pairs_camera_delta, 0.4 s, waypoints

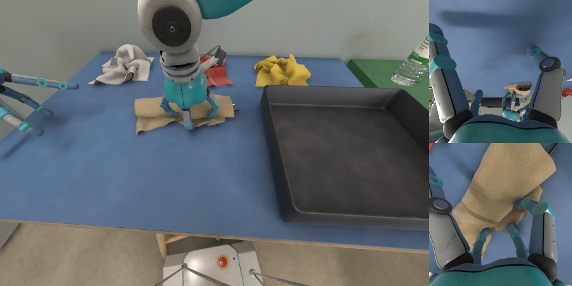R -53 -68 384, 0 41 91, -2 91 -41, 112, tips 0 -102 103, 40 0 123, 0 23 122, -40 0 123. L -351 -46 331, 46 58 68, -57 -39 72, 109, tips 0 62 123, 96 0 108, 0 -61 123, -94 0 111. Base. Head -9 52. Camera 276, 0 -62 -79

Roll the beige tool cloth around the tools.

R: position x=-1 y=-1 z=-1 rotation rx=+2.4 ry=+0.3 rz=-0.2 grip=+5 thumb thumb_x=+0 thumb_y=+0 thumb_z=+0 index index_x=+0 index_y=+0 index_z=+0 middle middle_x=+0 middle_y=+4 middle_z=+1 ring ring_x=+0 ring_y=+0 ring_z=+0 | L: grip=+1 thumb thumb_x=+0 thumb_y=+0 thumb_z=+0 index index_x=+0 index_y=+0 index_z=+1 middle middle_x=+0 middle_y=+0 middle_z=+0 ring ring_x=-2 ring_y=+0 ring_z=-2 | base forward=+0 left=+0 turn_left=+0.0
